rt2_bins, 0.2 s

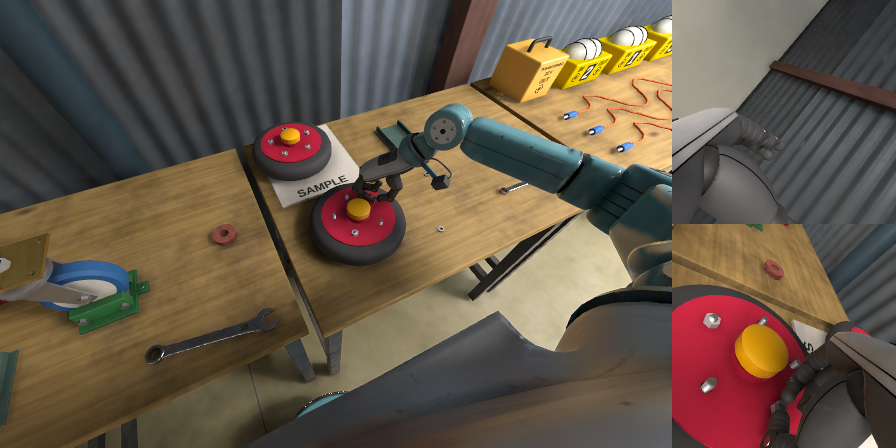R 475 -287 55, -1 0 -100, 60 80 -1, 2, tips 18 34 106, 18 60 107, 6 43 74. L 434 438 631, 100 -9 2, -8 -96 -26, 96, tips 15 12 123, 21 -106 124, 4 -106 125. Base. Head -25 54. Camera 135 -31 534, 53 -25 -81, -42 -91 0

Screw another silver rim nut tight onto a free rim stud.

0 128 128 128 127 129 47 255 130 140 121 130 116 121 128 128 126 128 128 128 128 128 128 0 128 128 128 128 128 128 128 128 128 128 128 128 128 128
